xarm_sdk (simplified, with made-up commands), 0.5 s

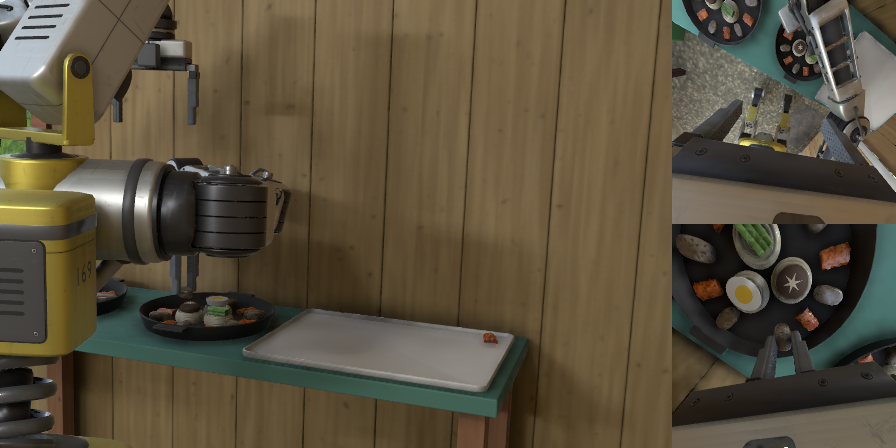R 573 -38 53, -1 0 -100, -69 72 1, 21. L 402 -31 372, 0 0 -100, 0 -100 0, 110. Base. Camera -944 -415 422, 99 6 -16, 7 -100 3
right.set_servo_cartesian([573.1, -37.8, 53.1, 179.6, -0.4, -136.0])
right.set_gripper_position(163)
left.set_servo_cartesian([402.2, -30.7, 372.1, 180.0, 0.0, 0.1])
left.set_gripper_position(850)
base.move(0.0, 0.0, 0.0)

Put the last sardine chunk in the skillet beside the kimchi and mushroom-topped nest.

right.set_servo_cartesian([577.9, -35.8, 25.1, 179.9, 0.5, -136.5])
right.set_gripper_position(279)
left.set_servo_cartesian([401.9, -31.0, 372.1, 179.9, 0.0, 0.1])
base.move(-0.1, 0.0, 0.0)
